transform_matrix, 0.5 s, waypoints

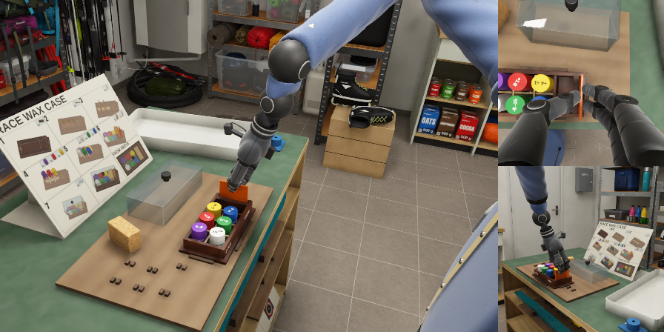R 706 -129 98, 34 6 -94, 31 -95 6, 0, tips 0 -11 176, 15 10 178, -15 10 178. Camera 146 590 687, 51 -70 -51, -79 -61 6
matrix: 0.884 0.315 0.345 0.706 0.314 -0.948 0.060 -0.129 0.346 0.055 -0.937 0.098; gripper: 0.000; thumb: 0.000 -0.011 0.176; index: 0.015 0.010 0.178; middle: -0.015 0.010 0.178

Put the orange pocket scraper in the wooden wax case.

matrix: 0.886 0.305 0.348 0.706 0.302 -0.951 0.065 -0.129 0.351 0.048 -0.935 0.074; thumb: 0.000 0.003 0.170; index: 0.015 0.000 0.174; middle: -0.015 0.000 0.174
